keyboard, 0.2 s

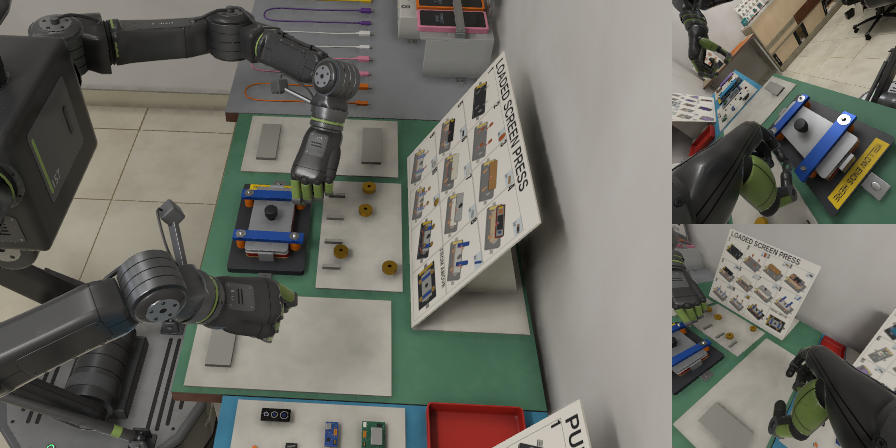R -108 782 568, -6 94 33, 99 1 14, 22, tips 16 21 107, 17 73 108, 6 43 74, -10 40 66, -21 39 60. L -44 882 899, 0 100 0, 35 0 94, 6, tips 17 -29 107, 19 -56 108, 7 -44 68, -10 -41 60, -22 -40 54. Base. Camera 934, 1 73 69, 100 -1 0

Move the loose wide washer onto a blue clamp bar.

L> a9 f1 w11 x3
